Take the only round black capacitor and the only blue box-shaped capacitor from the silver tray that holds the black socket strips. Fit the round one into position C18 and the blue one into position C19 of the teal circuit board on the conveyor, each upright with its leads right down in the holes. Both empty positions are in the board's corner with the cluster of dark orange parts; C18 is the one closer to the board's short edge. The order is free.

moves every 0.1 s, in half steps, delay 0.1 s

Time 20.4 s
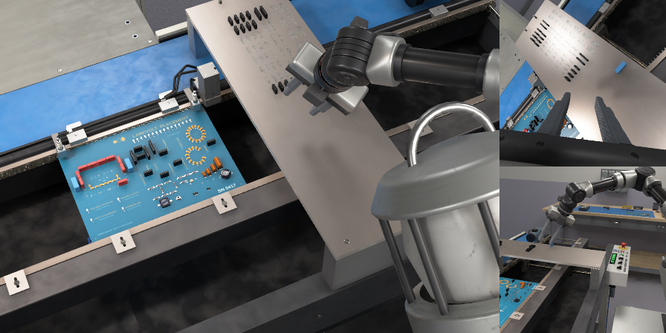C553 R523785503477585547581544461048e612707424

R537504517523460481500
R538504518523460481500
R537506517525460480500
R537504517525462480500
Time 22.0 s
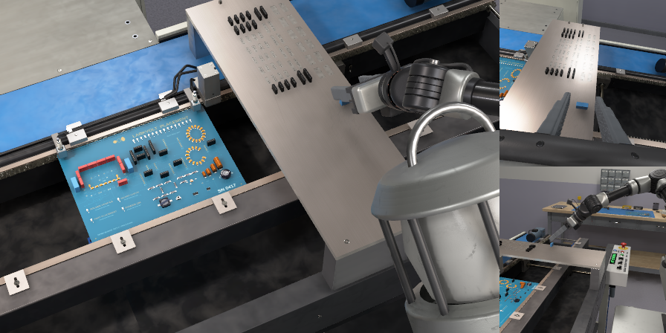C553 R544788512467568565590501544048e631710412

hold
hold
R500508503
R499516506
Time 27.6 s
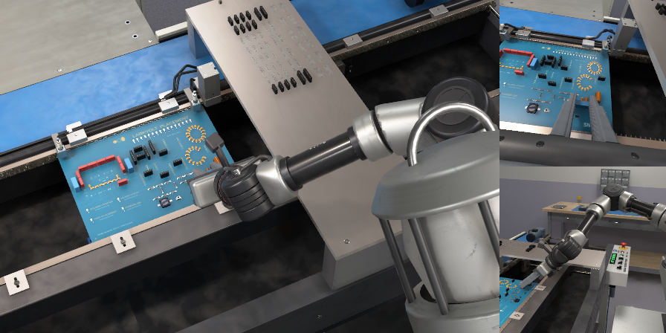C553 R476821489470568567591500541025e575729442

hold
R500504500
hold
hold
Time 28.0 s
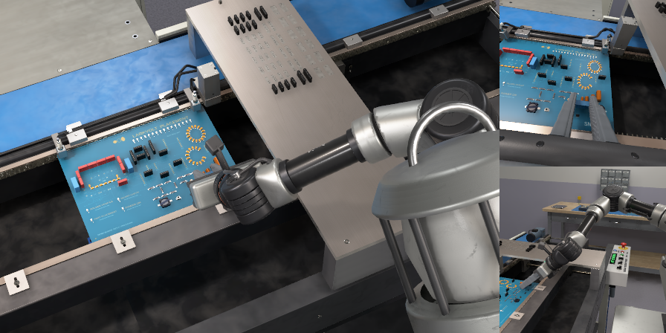C553 R476822489470568567591500540025e574730442

hold
R502502499
hold
R503502498
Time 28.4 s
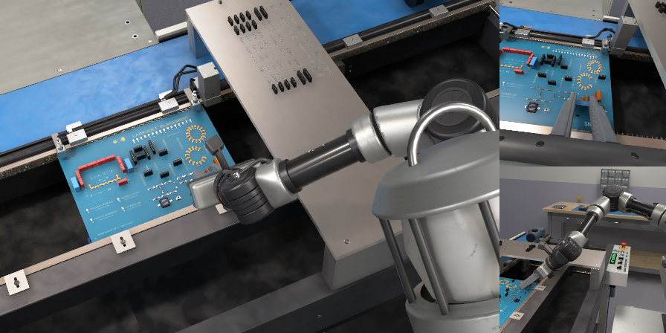C553 R476822489470568567591500540025e574730442

R502502499
hold
hold
R500502500
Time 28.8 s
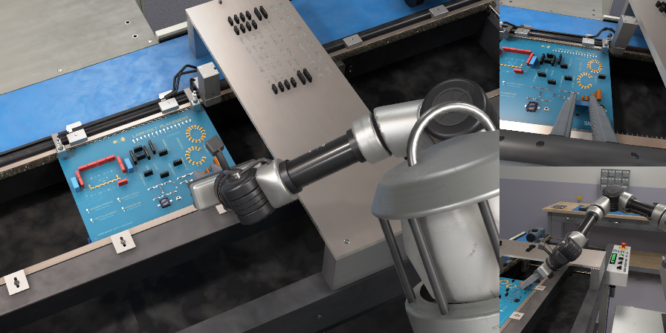C553 R477822488470568567591500541025e574730442

R500504500
R500506500
R500506500
hold
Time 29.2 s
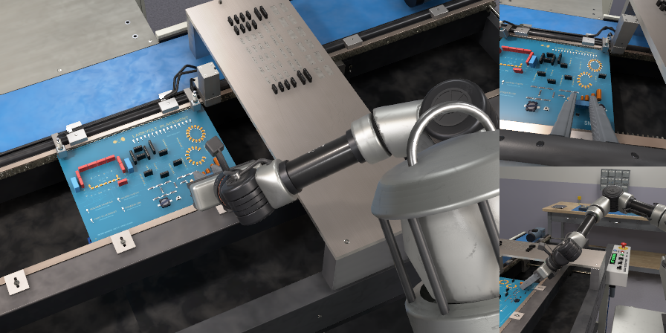C553 R477823488470568567591500540025e574731442

hold
hold
hold
R499502498500500500508
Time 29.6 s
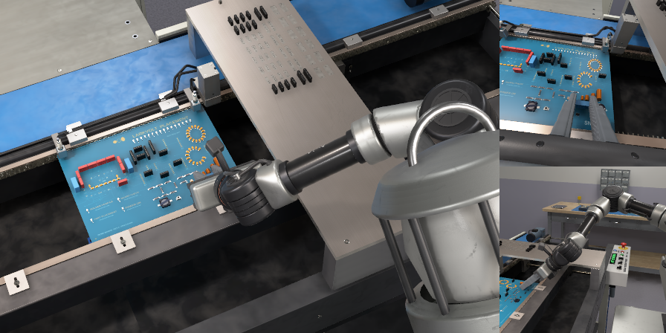C553 R477823488470568567591500540025e574731443

R497502500500500500510
R497502500499500498503
hold
hold
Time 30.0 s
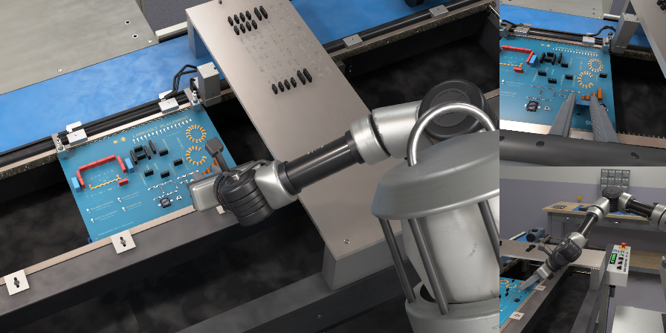C553 R476823488470568567591500540029e574731443

R499498498
R501486494
R503470490501500502540
R508444481501500502540
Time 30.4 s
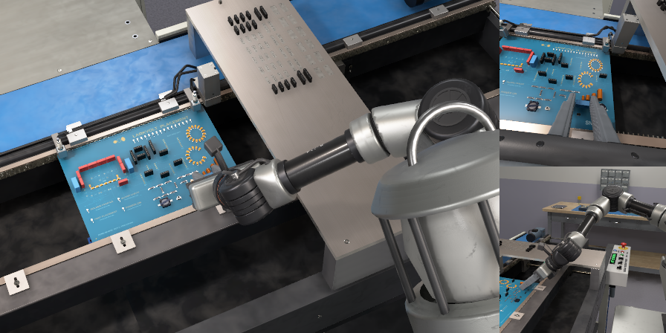C553 R476822488471568567591500540029e574731442

R515424470500500500540
R520410458500500500525
R521408450
R523416451
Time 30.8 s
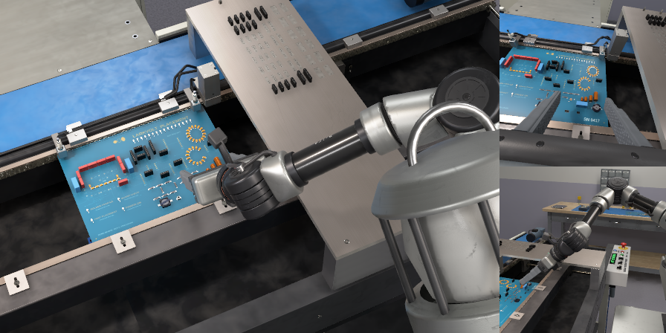C553 R479810483470568567591500541085e577722440

R519428457
R517444466
R511458476e515470483
R508476484
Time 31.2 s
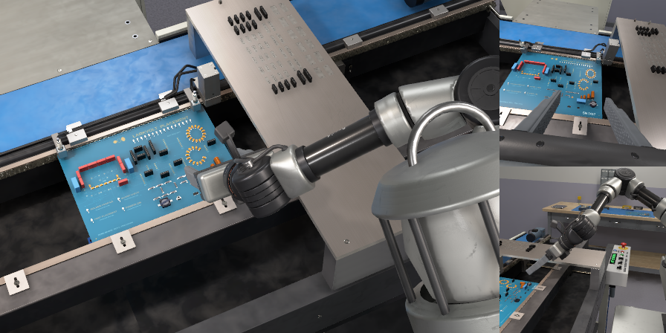C553 R482798476470568567591500540085e581711435

R502488493
hold
hold
hold
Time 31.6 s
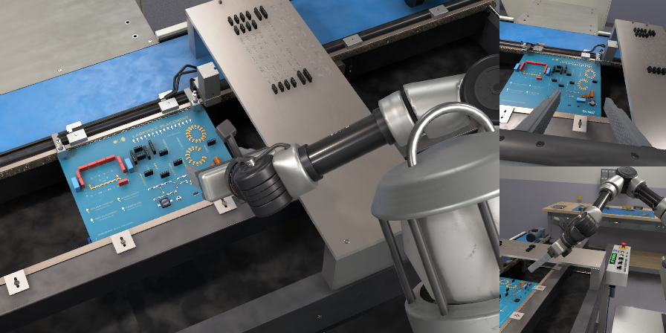C553 R482796474470568567591500540085e583709434

hold
hold
hold
hold
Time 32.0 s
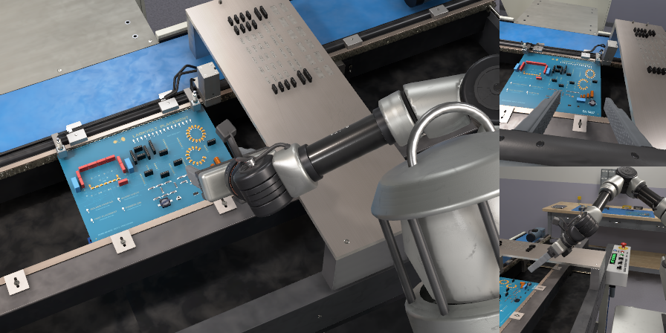C553 R482796475470568567591500540085e582709434

hold
hold
hold
hold
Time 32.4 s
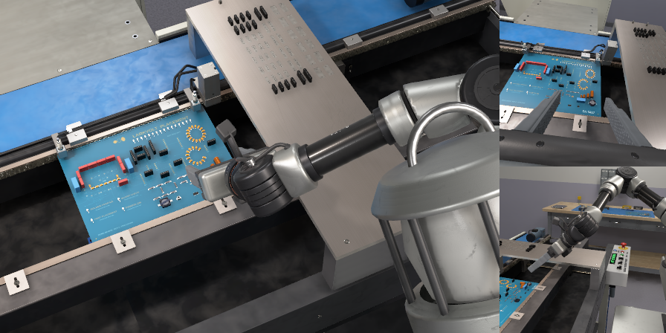C553 R482796475470568567591500540085e582709434

hold
hold
hold
hold
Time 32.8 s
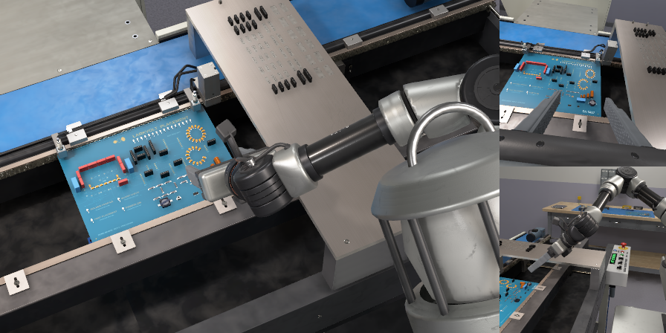C553 R482796475470568567592500540085e582709434

done
